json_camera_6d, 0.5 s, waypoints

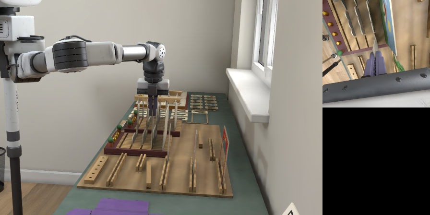R -31 17 1551, -2 95 32, 100 5 -7, 2. Base. Camera 526, 3 -98 -22
{"arm": {"position": [-0.031, 0.017, 1.551], "rotation": [0.076, -0.321, 0.944, 0.997, 0.046, -0.065], "gripper": 0.002}, "base": [0.000, 0.000, 0.000]}

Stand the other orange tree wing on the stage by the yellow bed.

{"arm": {"position": [-0.029, 0.031, 1.571], "rotation": [0.076, -0.206, 0.976, 0.996, 0.054, -0.066], "gripper": 0.000}, "base": [0.000, 0.000, 0.000]}
